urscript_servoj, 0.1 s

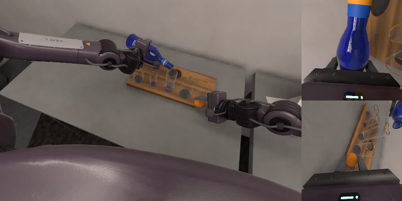R joints 95 73 -128 129 -15 -17 -170, 443 -141 85, 49 50 -71, 71 24 66, 32. L joints 94 45 -118 109 -12 -49 -167, 640 123 166, 88 -12 -46, -41 28 -87, 69. Torso joints 780. Base. Head 10 60. Camera 122 11 614, 49 9 -87, 17 -98 0
servoj([1.6623, 1.2723, -2.2427, 2.2514, -0.2594, -0.3047, -2.9725]) # right
rq_move(181) # right
servoj([1.6452, 0.7920, -2.0533, 1.8942, -0.2158, -0.8539, -2.9100]) # left
rq_move(94) # left
set_torso([0.780])
set_base([0.000, 0.000, 0.0000])
set_head([0.1749, 1.0482])

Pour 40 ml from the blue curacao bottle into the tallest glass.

servoj([1.6630, 1.2738, -2.2427, 2.2528, -0.2601, -0.3050, -2.9728]) # right
rq_move(255) # right
servoj([1.6829, 0.7764, -2.0882, 1.9012, -0.2270, -0.8625, -2.8796]) # left
rq_move(132) # left
set_base([0.000, 0.000, -0.0002])
